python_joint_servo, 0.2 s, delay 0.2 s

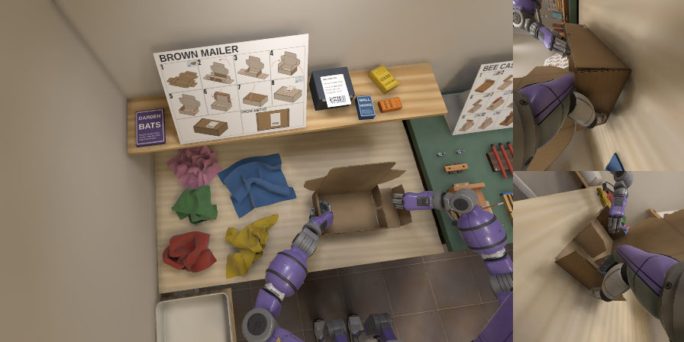R joints 63 35 -28 85 76 -72 -75, 567 -173 44, 31 4 -95, 5 100 6, 16, tips 15 32 124, 21 63 125, 4 63 125, -13 63 122. L joints 73 52 -68 97 58 -22 -61, 589 154 29, 75 6 -66, -3 100 5, 5, tips 17 -38 123, 20 -58 125, 4 -59 124, -13 -59 121. Torso joints 390. Base. Camera 376 407 1216, 32 -3 -95, -13 -99 -1
right.servo_j([1.098, 0.617, -0.482, 1.483, 1.333, -1.251, -1.313])
right.gripper.move(0.016)
right.move_thumb(0.015, 0.032, 0.124)
right.move_index(0.021, 0.063, 0.125)
right.move_middle(0.004, 0.063, 0.125)
right.move_ring(-0.013, 0.063, 0.122)
left.servo_j([1.283, 0.902, -1.190, 1.701, 1.007, -0.387, -1.057])
left.gripper.move(0.005)
left.move_thumb(0.017, -0.038, 0.123)
left.move_index(0.020, -0.058, 0.125)
left.move_middle(0.004, -0.059, 0.124)
left.move_ring(-0.013, -0.059, 0.121)
torso.move(0.390)
base.move(0.000, 0.000, 0.000)

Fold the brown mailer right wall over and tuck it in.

right.servo_j([1.083, 0.597, -0.492, 1.450, 1.320, -1.222, -1.344])
right.gripper.move(0.005)
right.move_thumb(0.016, 0.043, 0.120)
right.move_index(0.021, 0.058, 0.124)
right.move_middle(0.004, 0.060, 0.124)
right.move_ring(-0.013, 0.062, 0.122)
left.servo_j([1.259, 0.898, -1.189, 1.682, 0.979, -0.347, -1.067])
left.gripper.move(0.000)
left.move_thumb(0.017, -0.052, 0.118)
left.move_index(0.020, -0.050, 0.122)
left.move_middle(0.005, -0.056, 0.123)
left.move_ring(-0.012, -0.057, 0.120)
